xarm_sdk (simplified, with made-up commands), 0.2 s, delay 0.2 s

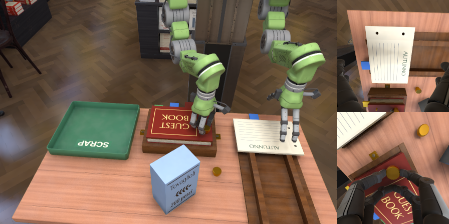R 457 -67 936, 0 0 -100, 90 -44 0, 23, tips 19 -19 146, 18 20 146, -18 4 141, -18 -5 141. L 436 204 978, 0 0 -100, 100 4 0, 126, tips 18 100 127, 18 -102 129, -18 -102 129, -18 102 129. Base. Camera 1090 -114 1609, -71 -9 -69, -12 99 0
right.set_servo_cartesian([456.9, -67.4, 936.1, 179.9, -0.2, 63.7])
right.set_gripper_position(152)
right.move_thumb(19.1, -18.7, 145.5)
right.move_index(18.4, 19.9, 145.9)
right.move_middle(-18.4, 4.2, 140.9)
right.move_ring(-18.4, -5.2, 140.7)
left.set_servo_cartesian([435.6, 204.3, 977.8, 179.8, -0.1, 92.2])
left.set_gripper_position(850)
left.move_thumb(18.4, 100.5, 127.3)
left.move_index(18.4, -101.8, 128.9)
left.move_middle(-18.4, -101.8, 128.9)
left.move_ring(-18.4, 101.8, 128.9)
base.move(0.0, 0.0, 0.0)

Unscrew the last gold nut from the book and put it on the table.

right.set_servo_cartesian([471.9, -67.9, 936.6, 179.9, 0.0, 111.6])
right.set_gripper_position(52)
right.move_thumb(18.9, 16.0, 126.7)
right.move_index(18.4, -29.1, 113.9)
right.move_middle(-18.4, -26.1, 119.7)
right.move_ring(-18.4, 25.8, 118.7)
left.set_servo_cartesian([435.6, 204.2, 977.7, 179.9, -0.1, 92.2])
left.move_thumb(18.4, 101.8, 126.5)
left.move_index(18.4, -102.7, 128.1)
left.move_middle(-18.4, -102.6, 128.1)
left.move_ring(-18.4, 102.6, 128.1)
base.move(0.2, 0.0, 0.0)
